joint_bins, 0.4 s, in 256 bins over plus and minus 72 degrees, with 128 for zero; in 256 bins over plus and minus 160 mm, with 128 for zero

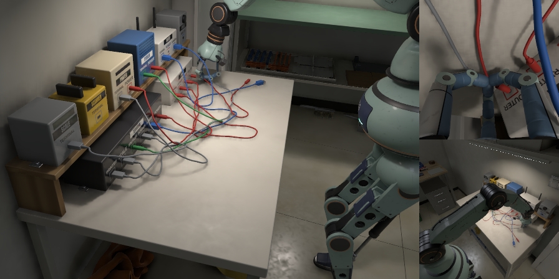R joints 11 55 76 14 30 -34, 649 -104 17, 26 5 -96, 94 20 27, 0, tips 0 -9 131, 7 2 133, -4 0 132. Torso joints 307. Base. Camera 337 1135 565, 18 -82 -54, -97 -24 4

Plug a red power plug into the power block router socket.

128 130 124 127 130 131 50 128 128 128 128 128 128 128 128 128 128 128 128 128
